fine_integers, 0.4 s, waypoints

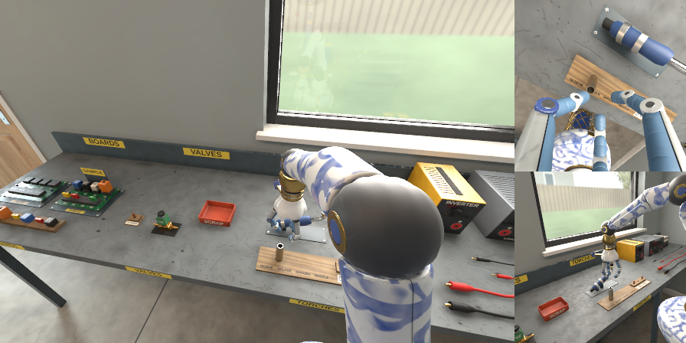R 470 149 151, -1 0 -100, 1 -100 0, 38, tips 0 -27 147, 23 13 146, -23 13 147. Base. Camera 26 166 710, 78 14 -60, 17 -99 0
46977,14857,15078,31375,85,-80,3767,0,-2695,14685,2302,1348,14645,-2339,1321,14680,0,0,0

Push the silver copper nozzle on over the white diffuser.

45463,16393,10482,30453,7582,-161,3772,0,-2739,14682,2309,1361,14641,-2273,1258,14696,-15,-1,1
